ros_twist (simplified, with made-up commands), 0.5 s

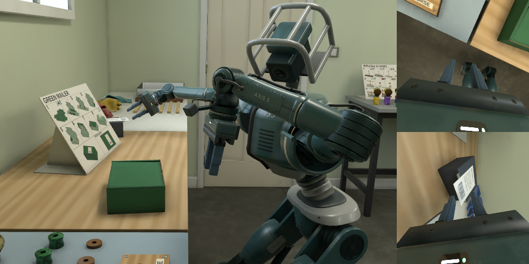R 477 -764 104, 85 -11 -51, 52 7 85, 36. L 356 279 172, 18 0 -98, 0 -100 0, 36. Base. Camera 596 1175 481, -22 -95 -23, -98 22 2

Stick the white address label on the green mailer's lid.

right_twist: {linear: {x: 0.039, y: -0.006, z: -0.031}, angular: {x: 0.00, y: 0.00, z: 0.00}}
right_gripper: {position: 0.036}
left_twist: {linear: {x: 0.000, y: 0.000, z: 0.000}, angular: {x: 0.00, y: 0.00, z: 0.00}}
left_gripper: {position: 0.036}
cmd_vel: {linear: {x: 0.000, y: 0.000}, angular: {z: 0.000}}
